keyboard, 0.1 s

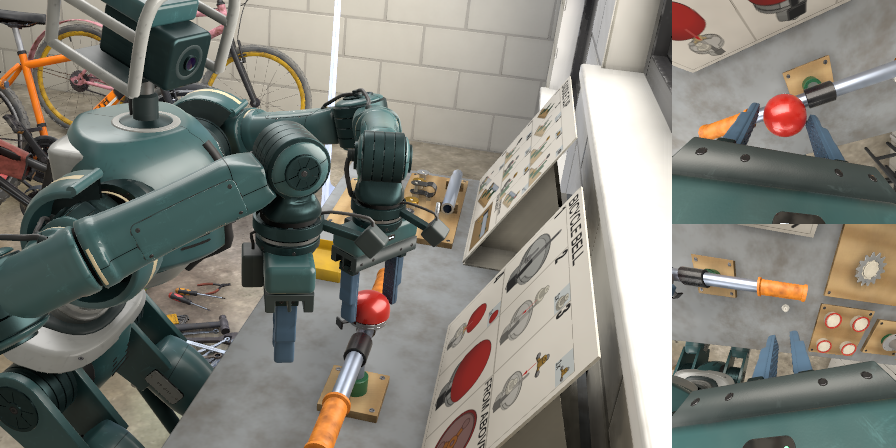R -26 471 687, 0 100 1, 12 1 -99, 18. L 80 541 895, 1 100 0, -74 0 -67, 66. Base. Camera 656, 3 43 90, 100 -6 0

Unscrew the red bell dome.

-
